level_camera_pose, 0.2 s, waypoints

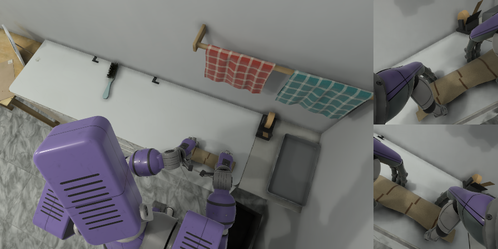R 61 1148 238, -14 99 4, 40 2 92, 73, tips 15 2 125, 21 90 126, 4 91 126, -13 91 122. L -65 1149 294, 12 99 -7, -40 -2 -92, 73, tips 15 -3 124, 21 -91 126, 4 -91 125, -13 -91 122. Base. Camera 1965, -8 93 36, 100 8 0
R515787309486599504540502592073t500500500i500500500m500500500r500500500 L484787323512599493460498408073t500500500i500500500m500500500r500500500 B500500500

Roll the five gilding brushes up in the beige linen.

R515788309486599504540502592073i500499500m500499500 L484788323512599493460498408073r500501500
